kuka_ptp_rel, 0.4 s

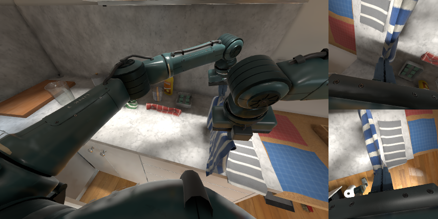R joints 115 33 -96 132 96 -100 98, 341 -141 1159, 27 -28 -92, -8 -96 27, 2. L joints 94 -10 -79 50 81 -78 -121, 571 -150 1158, 28 -27 -92, 6 96 -27, 2. Torso joints 497. Base. Head 12 42. Camera 111 17 1432, 73 15 -67, 21 -98 0

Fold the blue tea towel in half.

R: PTP_REL {A1 -0.43, A2 -0.78, A3 -0.24, A4 -0.39, A5 -0.24, A6 0.20, A7 0.36}
R: GRIP(3.5)
L: PTP_REL {A1 -0.48, A2 1.03, A3 -0.08, A4 1.50, A5 -0.20, A6 0.30, A7 0.47}
L: GRIP(3.5)
